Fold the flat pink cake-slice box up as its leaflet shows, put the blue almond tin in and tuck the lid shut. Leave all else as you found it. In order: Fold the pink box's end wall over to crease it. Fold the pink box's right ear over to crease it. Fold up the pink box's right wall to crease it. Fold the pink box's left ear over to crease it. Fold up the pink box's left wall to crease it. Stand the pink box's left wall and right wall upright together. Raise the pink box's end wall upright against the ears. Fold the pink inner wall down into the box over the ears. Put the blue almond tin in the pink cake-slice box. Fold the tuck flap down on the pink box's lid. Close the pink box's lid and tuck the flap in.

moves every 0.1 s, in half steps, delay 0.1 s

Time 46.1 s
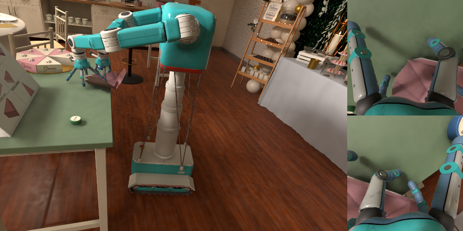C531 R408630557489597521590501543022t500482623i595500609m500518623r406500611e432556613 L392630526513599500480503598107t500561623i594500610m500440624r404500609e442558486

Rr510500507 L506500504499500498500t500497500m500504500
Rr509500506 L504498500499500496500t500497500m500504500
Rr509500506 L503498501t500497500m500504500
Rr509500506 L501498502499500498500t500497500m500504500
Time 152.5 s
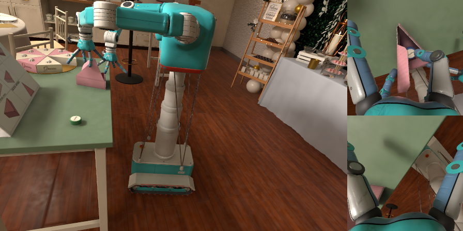C531 R416630567499599484600500498126t500396600i604500600m500604601r395500599e430544639 L398602523497600503436496576052t500532623i596500609m500467623r406500610e441532464

L507500536514500509500
L507504534513500510500
L508506531512500508500
Rr499500499 L508510525509500507500
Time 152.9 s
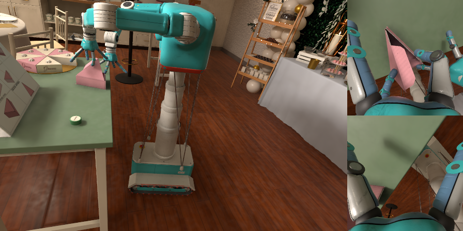C531 R416630567499599484600500498126t500396600i604500600m500604601r395500599e430544639 L399602530490599512437484576052t500532623i596500609m500467623r406500610e442533464

L509512512
L511514500503500501500
L510512492m500501500
L511512489
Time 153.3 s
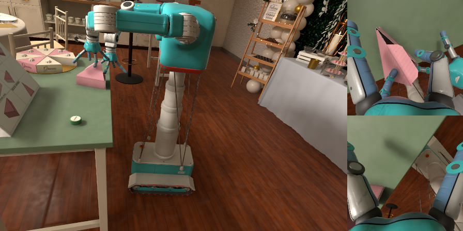C531 R416630567499599483600500498126t500396600i604500600m500604601r395500599e430544639 L401605533487598516437479575052t500532623i596500609m500467623r406500610e442535463

L511512489501500502500
L511514489
Rr498500497 L509514490497498497500
L509512495490500491500
